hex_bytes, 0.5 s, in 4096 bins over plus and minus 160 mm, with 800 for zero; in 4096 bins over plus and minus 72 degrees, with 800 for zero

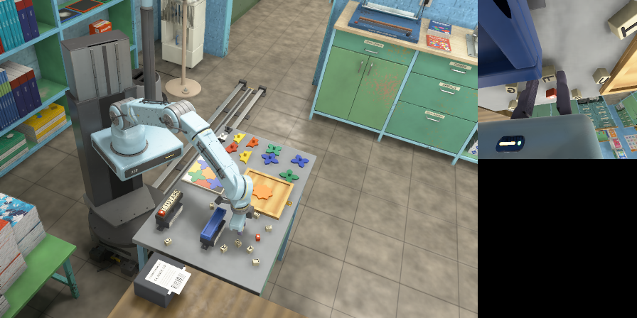R 137 1115 933, 19 98 2, 29 -7 96, 31. Base. Camera 1140, 7 65 75, 99 -11 0

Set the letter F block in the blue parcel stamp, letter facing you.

7FF800805800800800CAC800800800
